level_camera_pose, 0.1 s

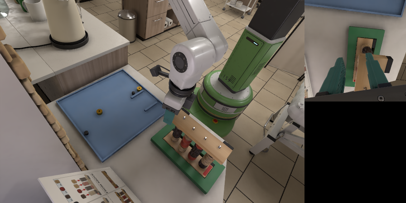R 110 440 312, 0 100 0, 48 0 88, 39. Base. Camera 1366, 8 77 64, 99 -11 0
R528610328500600500548500588039 B500500500

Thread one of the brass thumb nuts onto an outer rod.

R519613332500600500537500593039
